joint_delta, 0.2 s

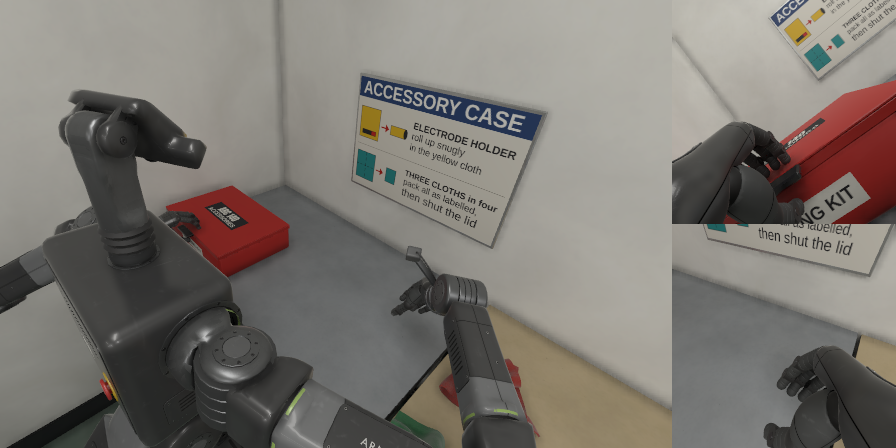R joints 84 79 -79 116 98 -52 40, 425 -253 994, -17 52 -84, 98 12 -13, 40, tips 15 20 124, 21 74 126, 4 74 125, -13 75 122, -28 77 109. L joints 126 148 -131 116 136 -28 -84, 284 484 892, 68 -9 -72, -72 10 -69, 42, tips 15 -20 124, 21 -76 125, 3 -78 125, -13 -74 122, -28 -76 109. Torso joints 277. Base. Camera -89 -469 1559, 64 53 -55, 67 -74 5

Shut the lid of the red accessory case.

R501498501499499498502499t500500500i500499500m500500500r500500500l500500500 L492490501502496508513484t500500500i500505500m501512500r500500500l500499500 B500500500
